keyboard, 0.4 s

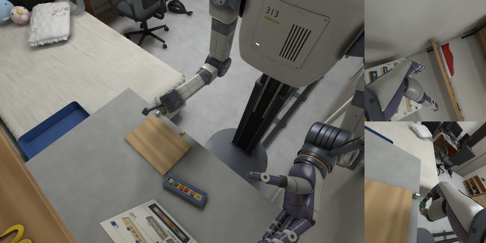R -118 788 548, 0 100 0, -44 0 90, 3, tips 15 34 123, 16 60 124, 7 45 63, -10 42 56, -22 41 51. L 127 385 55, -97 -14 -18, -14 -26 96, 96, tips 15 12 123, 21 -106 124, 4 -106 125, -13 -107 122, -28 -104 102. Base. Camera 1642, -3 85 53, 100 3 0

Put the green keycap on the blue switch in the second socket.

R> d9 r3 s38 q15 x3
